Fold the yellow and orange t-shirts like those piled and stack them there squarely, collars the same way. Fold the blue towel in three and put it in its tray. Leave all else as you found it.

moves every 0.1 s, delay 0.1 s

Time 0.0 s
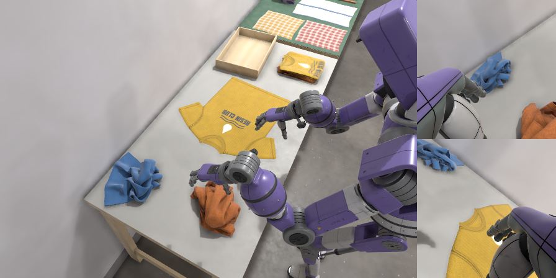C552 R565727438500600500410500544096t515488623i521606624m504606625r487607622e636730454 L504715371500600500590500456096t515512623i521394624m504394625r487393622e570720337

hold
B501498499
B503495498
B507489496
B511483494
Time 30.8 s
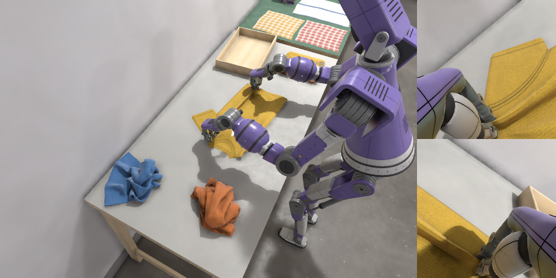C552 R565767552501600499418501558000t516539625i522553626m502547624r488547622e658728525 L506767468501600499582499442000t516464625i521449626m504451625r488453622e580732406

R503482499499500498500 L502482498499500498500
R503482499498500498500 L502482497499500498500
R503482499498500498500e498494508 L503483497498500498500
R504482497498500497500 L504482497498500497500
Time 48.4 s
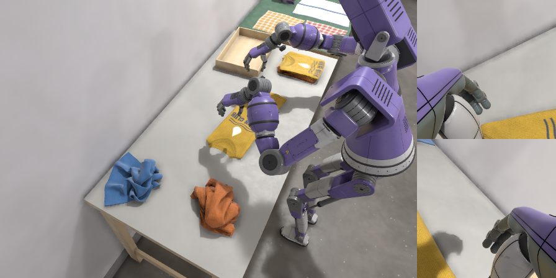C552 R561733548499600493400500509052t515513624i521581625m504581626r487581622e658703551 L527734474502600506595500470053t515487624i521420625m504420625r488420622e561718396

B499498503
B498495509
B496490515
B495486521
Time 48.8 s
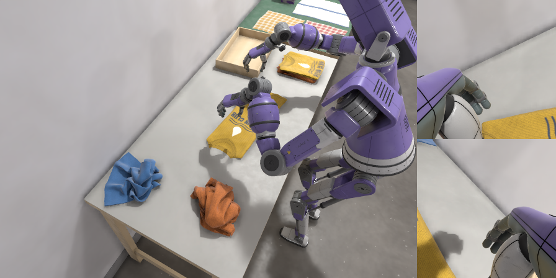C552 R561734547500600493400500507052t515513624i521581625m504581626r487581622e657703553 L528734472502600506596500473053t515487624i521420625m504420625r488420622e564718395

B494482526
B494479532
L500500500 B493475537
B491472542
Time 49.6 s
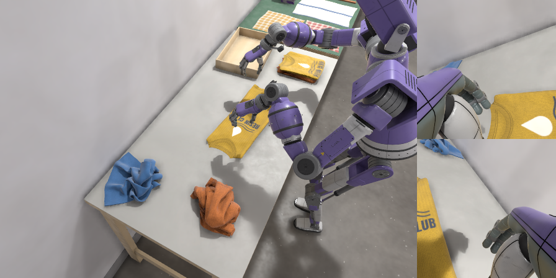C552 R555733539501600493402500483052t515513624i521581625m504581626r487581622e648703568 L542733458500600507600500496053t515487624i521420625m504420625r488420622e595718392

B489463557
B488461559
R500500501 B489461558
L500500501500500500500 B489461557
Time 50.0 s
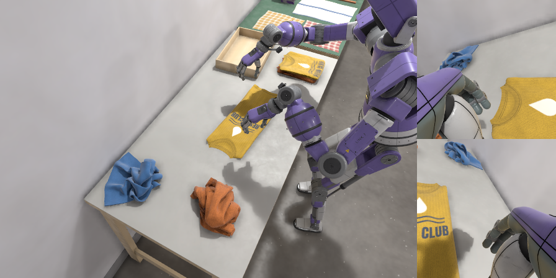C552 R553733533503600493406500466052t515513624i521581625m504581626r487581622e638703577 L553733451499600507599500514053t515487624i521420625m504420625r488420622e617718395

B489461557
B489463555
B489464554
B490466551
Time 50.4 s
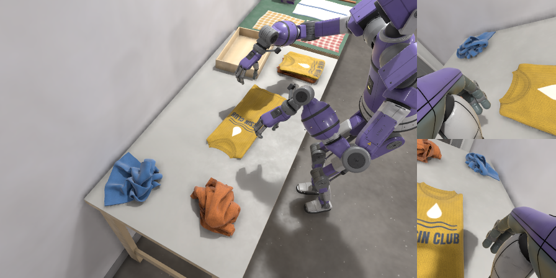C552 R551733526504600494414500449052t515513624i521581625m504581626r487581622e628703585 L567733445498600507595500532053t515487624i521420625m504420625r488420622e638718402

L499500500 B491469547
B491472543
B492475539
B493477534
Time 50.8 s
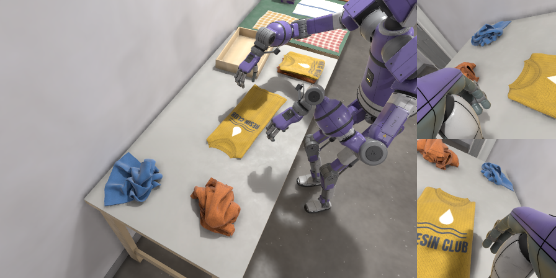C552 R550734521504600494421500439052t515513624i521581625m504581626r487581622e619703589 L575733443497600506590500543053t515487624i521420625m504420625r488420622e653718409

B494481528
B495485523
B496489518
B497493511
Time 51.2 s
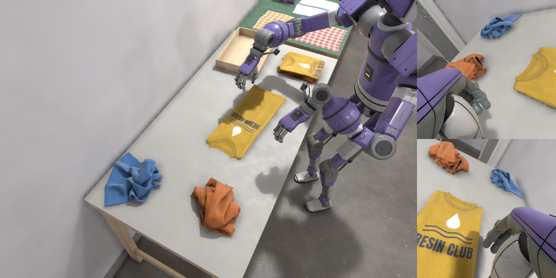C552 R550734518505600495425500434052t515513624i521581625m504581626r487581622e614703591 L581733442497600506587500549053t515487624i521420625m504420625r488420622e661718414

hold
hold
hold
hold
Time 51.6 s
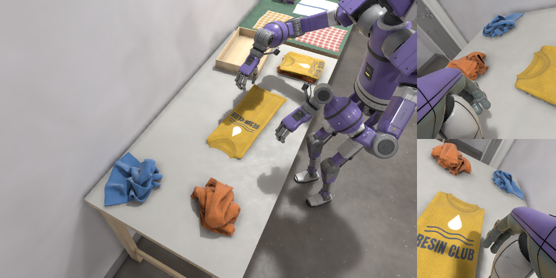C552 R550733517505600495426500433052t515513624i521581625m504581626r487581622e613703591 L582733442497600506587500550053t515487624i521420625m504420625r488420622e662718414

hold
R498500499500499500500 L498500508500499500500
R496500496500498500500 L495500516
R494501494500497500500 L491501525500498500500
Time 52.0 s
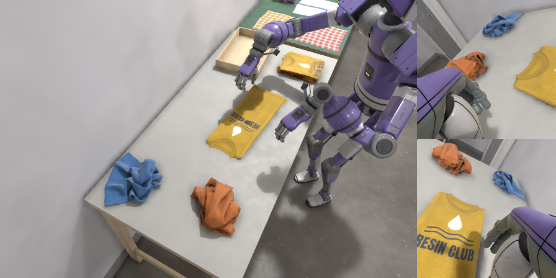C552 R549734517505600495427500432052t515513624i521581625m504581626r487581622e612703590 L581733445497600506586500551053t515487624i521420625m504420625r488420622e660719417

R492503493499495499500 L488503533501496501500
R490505491499494499500 L486505539501495501500
R490507491500494499500 L486507541500496501500
R490509491500494500500 L487509540500496501500
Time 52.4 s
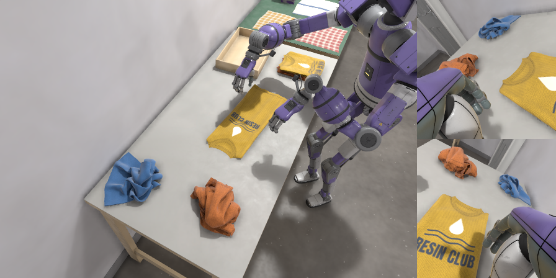C552 R545735513507600495432501426052t515513624i521581625m504581626r487581622e609703585 L575736461495600507583500556053t515487624i521420625m504420625r488420622e651722429

R491511492499494500500 L488511537501495501500e484502529
R492512493499494500500 L489512533501495501500
R493514493499493499500 L490514530501496501500
R493516494500493499500 L491515527501496501500
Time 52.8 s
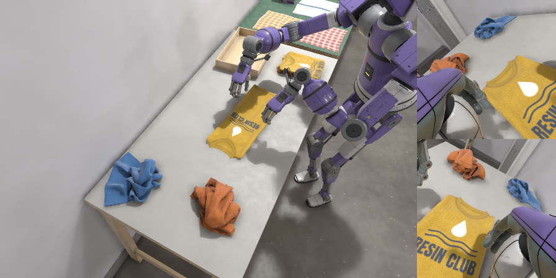C552 R542741510508599494440500420052t515513624i521581625m504581626r487581622e607703580 L570741476494600507579500562053t515487624i521420625m504420625r488420622e645723442

R494517494500494500500 L492517524501495501500
R495517496499494500500 L493518520501495501500
R496519496499494500500 L495519517501496500500
R496519497499494500500 L496519513501496500500
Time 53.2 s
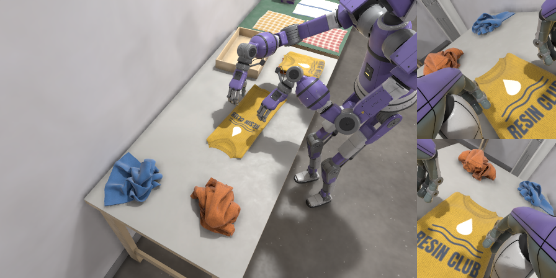C552 R540749508510599494448500415052t515513624i521581625m504581626r487581622e606705574 L567749485493599508574500567053t515487624i521420625m504420625r488420622e644724451

R498519498500494499500 L497520509500496501500
R499520499500495499500 L498521505500496501500e503503505
R500523499500496500500 L499522502501497501500e504503502
R500525500 L500524500e506504501
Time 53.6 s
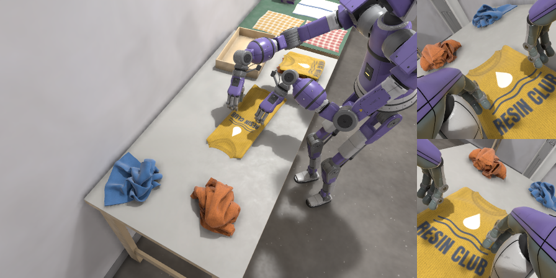C552 R539758507511599495455500411052t515513624i521581625m504581626r487581622e605706570 L566758488492599508570500571053t515487624i521420625m504420625r488420622e645725454

R500525500 L501525500e506504501
R500521500500500500500 L501521500
R500514500 L500514500
R500507500 L500507500
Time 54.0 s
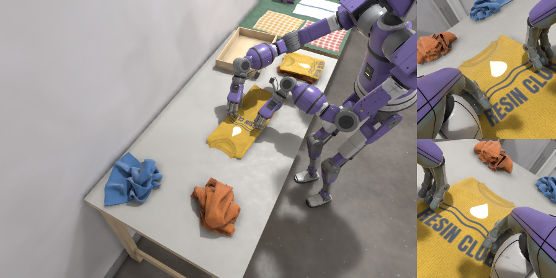C552 R539766507511599495455500410052t515513624i521581625m504581626r487581622e606708566 L566766488491599509570500571053t515487624i521420625m504420625r488420622e647726454

R500503500 L500503500
hold
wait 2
R500502500 L500501500
R500504500 L500503500
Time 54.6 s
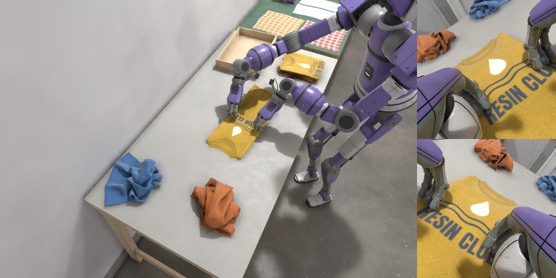C552 R539767507511599495455500411052t515513624i521581625m504581626r487581622e606708566 L566767488491599509570500571053t515487624i521420625m504420625r488420622e648727454

R500504500 L500505500
R500504500 L500505500
R500505500 L500504500
R500505500m500499500 L500504500
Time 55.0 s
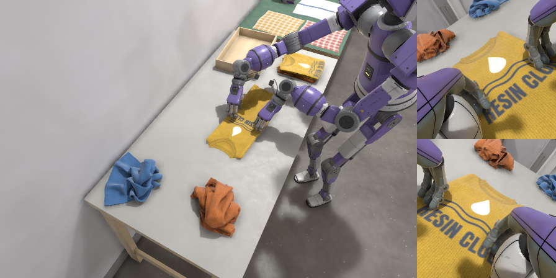C552 R539769507511599495455500411052t515513624i521581625m504581625r487581622e606708565 L566769488491599509570500571053t515487624i521420625m504420625r488420622e648727455

R500503500
Lr499499500
Lm499499501
Rm500501500 L500502500
hold
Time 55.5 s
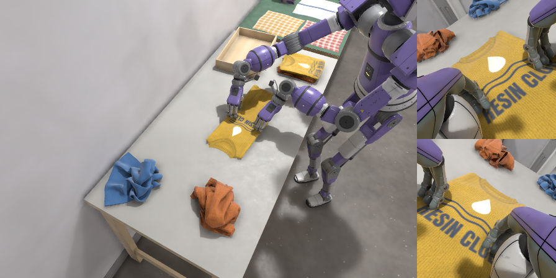C552 R539770507511599494455500411052t515514624i521580625m504580625r488581621e606709565 L566769488491599509570500571052t515486624i521420625m504420625r487419622e648727455

hold
R500502501t499499500 L500502500
Rr500501499 Lr501500500
hold
Lm500499501
hold
Rr500500501
Rt500499500
Rt500502500i500497500m500498500r500498501 Lt500497500i500503500m500503500r500503500
Rt500505500i500495500m500495500r500495500 Lt500495500i500505500m500505500r500505500
Ri500495500r500495500 Lm500505500r500505500
Rt500505500i500495500m500496500r500495500 Lt500496500i500505500m500505500r500505500
R500502501t500504500i500495500m500496500r500495500 Lt500496500i500505500m500505500r500505500
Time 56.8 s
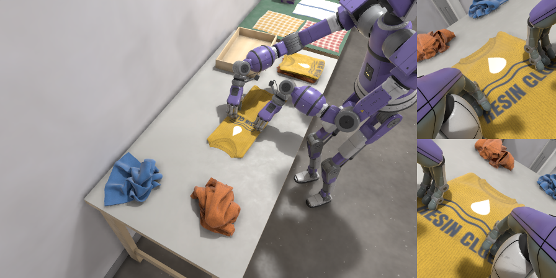C552 R539770507511599494455500411044t515517624i521576625m504576625r488577622e607709565 L566769488491599509570500571044t515483624i521424625m504424625r488424622e648727455

Rt500504500i500495500m500496501r500495500 Lt500496500m500505500r500505500
Rt500504500i500495500m500496501r500495500 Lt500496500i500504500m500505500r500505500
Rt500505500i500495500m500496501r500495500 Lt500496500i500504500m500505500r500505500
Rt500505500i500495500m500495500r500495500 Lt500495500i500504500m500505500r500505500
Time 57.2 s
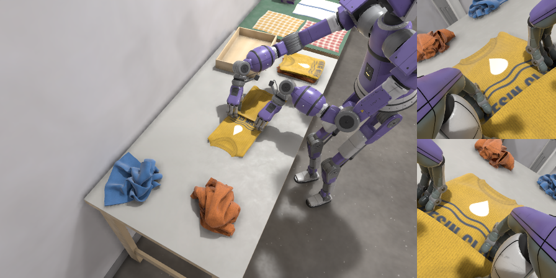C552 R539770507511599494455500411035t515521625i521570625m504572625r488571622e607709565 L566769488491599509570500571034t515479624i521430625m504430625r488430622e648727455

Rt500505500i500495500m500495500r500495500 Lt500495500i500504500m500504500r500505500
Rt500505500i500494500m500495500r500495500 Lt500495500i500504500m500504500r500505500
Rt500506500i500494500m500495500r500495500 Lt500495499i500504500m500504500r500505500
Rt500506500i500494500m500495500r500495500 Lt500495499i500504500m500504500r500505500
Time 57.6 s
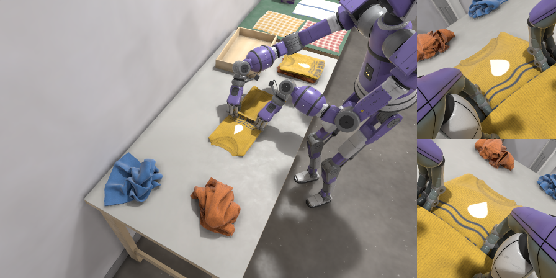C552 R539770507511599494455500411024t515526625i521564626m504566625r488565622e607709565 L566770488491599509570500571024t516474625i521435625m504435625r488436622e648727455

Rt500506499i500494499m500496500r500495500 Lt499495500i500504500m500504501r500505500
Rt500507499i500494499m500496500r500495500 L500502500i500504500m500504500r500505500
Ri500494500m500496501r500495500 Lt500496500i500505500m500504500r500505500
Rt500505500m500496500r500494500 Lt500495500i500505500m500504500r500505500
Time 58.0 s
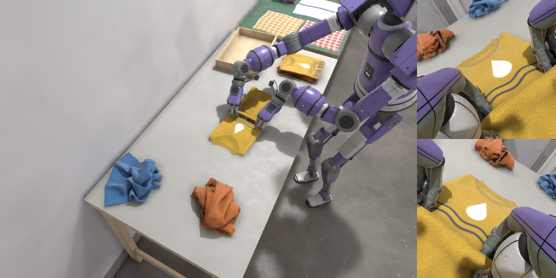C552 R539770507511599494455500411013t515531625i521557625m504560625r488559622e606709565 L566770488491599509570500571015t515470625i521439625m504440625r488441622e648727455

Rt500505500i500494500m500496500r500494500 Lt500494500i500505500m500504501r500506500
Rt500506500i500493499m500495500r500494500 Lt500494500i500506500m500504501r500506500
Rt500508499i500492498r500494499 Lt500493499i500506499m500505500r500506500
Rt500504499i500492498m500495500r500494499 Lt500492499i500507499m500506500r500506499
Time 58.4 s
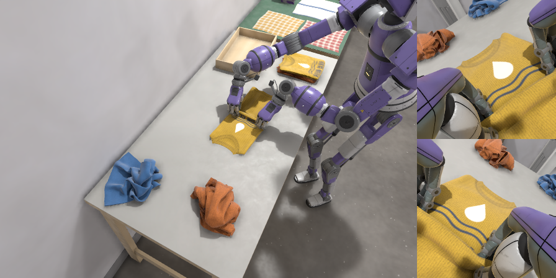C552 R539769507511599494455500411008t515532626i521554627m504556626r488552622e606709565 L566769488491599509570500571008t515467625i521444626m504444626r487448622e648727455

R500503501i499497499m500494500 Lt500496499i499507499m500506500
Ri499497499 Li499507499m500506500
Rm500494499 Lt502477492i498512495m500506496r500501500
Rt500515496i499492497m500497498 L501504500t505460482i498520490m501510493
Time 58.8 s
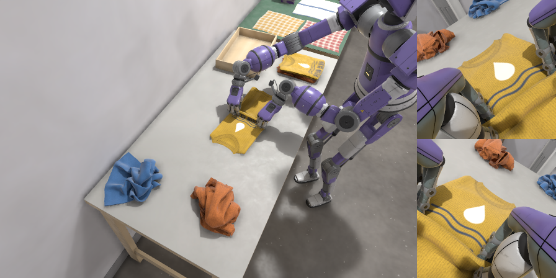C552 R539769507511599494455500411007t515530626i521553626m504552626r488548622e606708565 L566769488491599509570500571006t515469626i521448626m504449627r487453621e648727455

Rt503532488i498483493m500493496 Lt507449471i498527485m501514491
Rt505546477i497474487m501488493 Lm501514492
Rt506549472i496472485m501486492
hold
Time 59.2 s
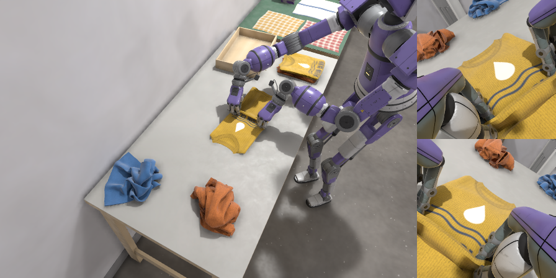C552 R539769507511599494455500411003t516533625i523551626m506551625r487548622e606708565 L566769488491599509570500571003t514465625i521447626m502448625r487453622e648727455

hold
Rt506548472i496471484m500486492
R500502501 L500502499
R500499501500500500500 L500499499499499500500
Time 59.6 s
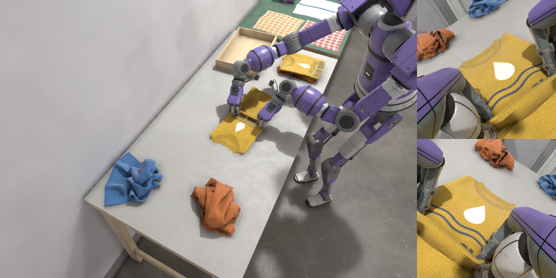C552 R539769507511599494455500410003t516533625i521551626m503551625r487548622e606709565 L566769488491599509570500571002t514465625i521447626m501448625r487453622e648727455

R499495501m502486492 L500495499
R499490501499500501500t506548472 L500490499499500500500
R498485500 L500486498
R499484499499500501500 L500484498499500501500
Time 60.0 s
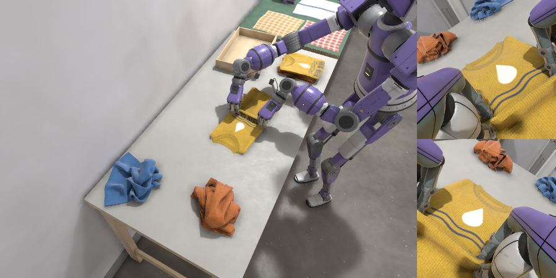C552 R539764507510599493456498410002t516534625i521551626m505551625r487548622e607708567 L566764487490599508570501571002t514464625i521447626m501448625r487453622e647727455

R498483499 L499483498498500501500
R498483499498500501500 L499483498
R498482498 L499483498499500501500
R499483498498500501500 L499483498498500501500e494496496
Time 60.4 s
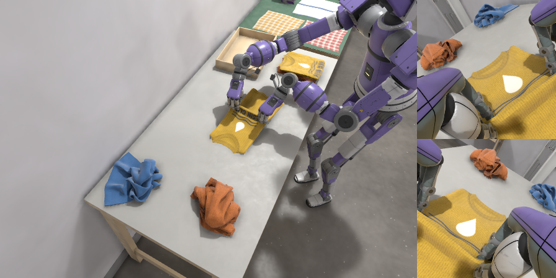C552 R538757506508599491456496410002t516534625i522551626m505551625r487548622e606707569 L566757487489599505570504571002t514464625i521446626m501448625r487453622e646725454

R498482498498500501500 L499482497497500501500
R498483498498500501500 L499483497498500501500
R498483497498500502500 L498483497498500502500
R498484497498500502500 L498484497
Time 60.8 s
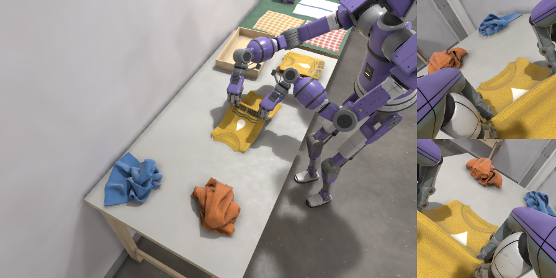C552 R537750505506599488456492411002t516534625i522551626m505551625r487548622e606706571 L565750485487599502570508571002t514464625i521446626m501448625r487453622e644724453

R497483497498500501500 L498483497498500501500
R497483497498500501500 L498483496497500501500
R497484497498500501500 L497483496497500502500
R498485497498500501500 L498486497
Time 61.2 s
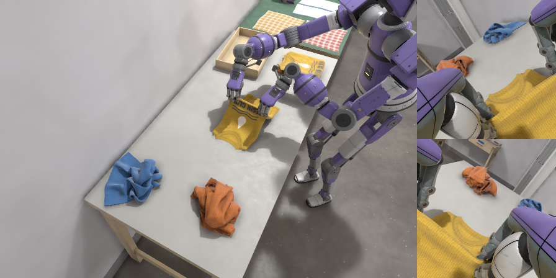C552 R536743504504599486456489411002t516534625i522552626m505551625r487548622e605704572 L564743484484599499570512571002t514464625i521446626m501448625r487453622e641722452

R498487497498500501500 L498489498499500501500
R498491498 L498491498
R499496499499500501500 L499495498499500500500
R500499499 L500498499
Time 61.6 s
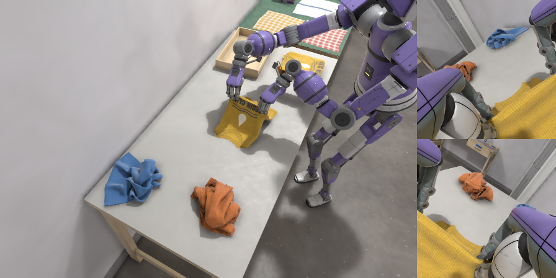C552 R535739502503599483456486411002t516534625i522552626m505551625r487548622e604703572 L563739483483599498570513570002t514464625i521446626m501448625r487453622e640721452

R500500500500500500500
R500500500
hold
hold
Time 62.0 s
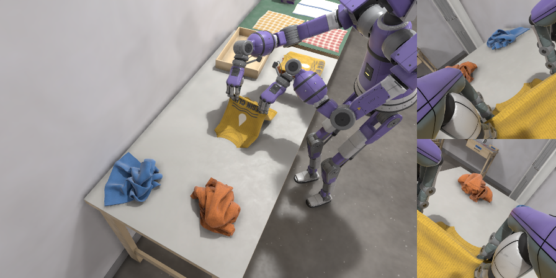C552 R535739502503599483456486411002t516534625i522552626m505551625r487548622e604703572 L563739483483599497570514570002t514464625i521446626m501448625r487453622e640721452

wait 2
R500497500 L500497500
R500494500e498495503 L500494500
R499489500499500500500 L500490500499500501500e495495498
R499486499499500501500 L500486500
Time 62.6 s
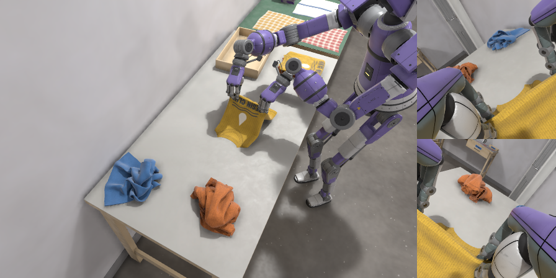C552 R535736502503598483456486411002t516534625i522552626m505551626r487548622e603702573 L563736483483598497570514570002t514464625i521446626m501448625r487453622e639720452

R499483499499500501500 L500483500499499501500
R499481499498500501500 L499481500498500501500
R499481499 L499482499498500501500
R499482499499500501500 L500481499
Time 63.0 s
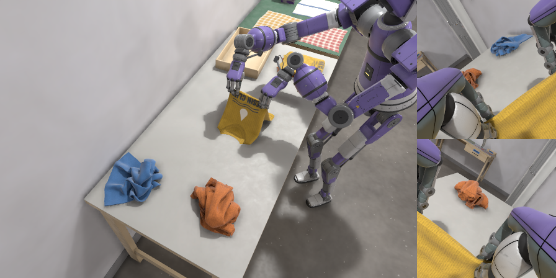C552 R535727502501598481456483412002t516534625i522552626m505551626r487548622e602700573 L563728482481598495569517570002t514464625i521446626m501448625r487453622e636717452

R500482500499500501500 L500481499499500501500
R500481500498500501500 L500481500498500501500
R499481500 L500482500
R500482500499500501500 L499482499499500501500e499500512
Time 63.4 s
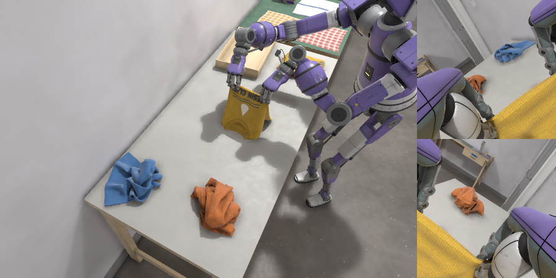C552 R534721502500598479456481412002t516534625i522552626m505551626r487548622e601697574 L563720482480598493569519570002t514464625i521446626m501448625r487453622e633714453

R500482499499501501500 L499482498499502501500e502504515
R501482500499503501500 L500483498499503500500e501502512
R502482499499505500500 L500483496499504500500e499499505
R503482499500506500500 L500482495499505500500e498498501
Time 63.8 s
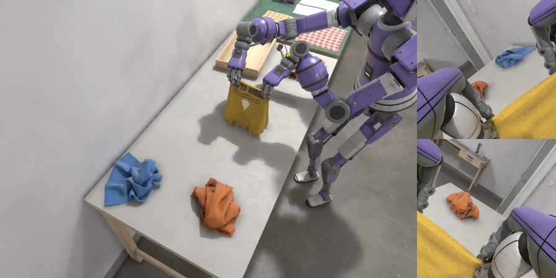C552 R535713501498597478453479414002t516534625i522552626m505551626r487548622e601695576 L562713481479598493572520567002t514464625i521446626m501448625r487453622e633715458

R504484498500505500500 L501483493500506500500e498498498
R505483497500505500500 L501483492500506500500e499499498
R507482497500506500500 L501483491500506500500e499499498
R507484497500506500500 L501484491500505500500e499498499
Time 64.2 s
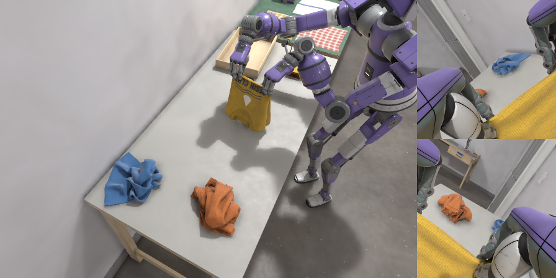C552 R537705500496597478446479419002t516534625i522552626m505551626r487548622e600693577 L563705478479598495577520560002t514464625i521446626m501448625r487453622e632714457

R507486497500505500500 L502485491500505500500e499498499
R506487497500505500500 L502486491500505500500e499499500
R505490498 L501490493499503500500e499500500
R503492499500502500500 L500493496499502500500e499499500
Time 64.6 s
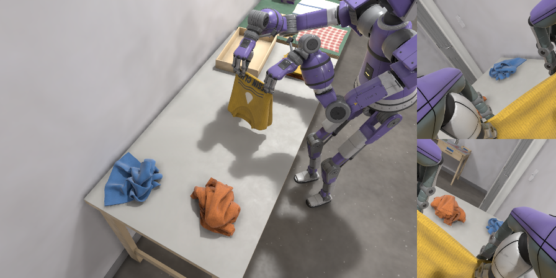C552 R540700499494598479440480422002t515534625i522552626m505551626r487548622e600692577 L563700474478598496581520555002t515464625i521446626m501448625r487453622e632713457

L500497498
hold
L500500500
hold
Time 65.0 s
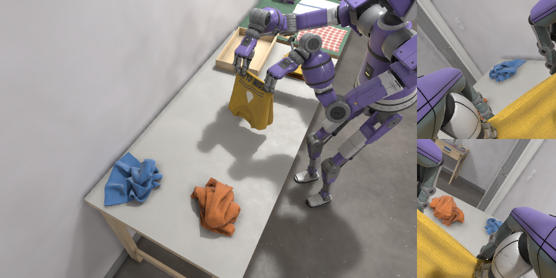C552 R540699499494597479440479423002t515534625i522552626m505551626r487548622e600692578 L563699474478598496582520554002t515464625i521446626m501448625r487453622e632713457

hold
hold
hold
hold
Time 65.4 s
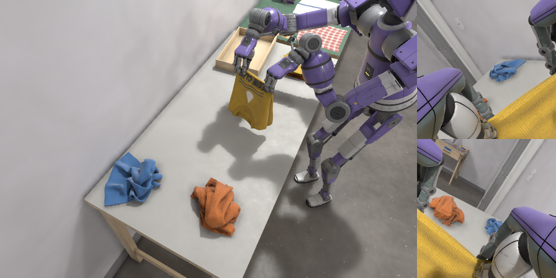C552 R540699499494597479440479423002t515534625i522552626m505551626r487548622e600692578 L563699474478598496582520554002t515464625i521446626m501448625r487453622e632713457

hold
hold
hold
hold
